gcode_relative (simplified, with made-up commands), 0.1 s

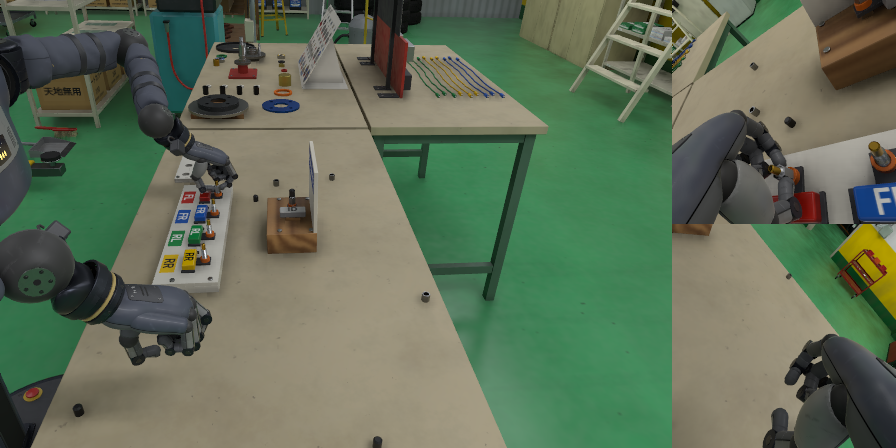R 399 -419 124, 6 1 -100, 96 26 6, 15, tips 17 26 106, 17 68 108, 7 44 74, -10 40 66, -21 39 59. L 478 186 38, 5 2 -100, -97 -23 -5, 3, tips 18 -32 106, 18 -58 107, 6 -43 73, -10 -41 65, -22 -39 58. Base. Camera 475 -926 621, 22 82 -52, 97 -24 3

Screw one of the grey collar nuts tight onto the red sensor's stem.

T1 G91 G1 X0.0 Y0.0 Z0.0 A0.0 B0.0 C0.0 S14.3
T2 G91 G1 X0.4 Y-0.5 Z0.1 A-0.1 B0.0 C-10.6 S0.0
T2 M100 (thumb) 0.0 -1.0 -0.5
T2 M100 (index) 0.1 1.1 -0.3
T2 M100 (middle) 0.0 -0.1 -1.5
T2 M100 (ring) 0.0 0.0 -1.7
T2 M100 (little) 1.0 0.0 -1.4
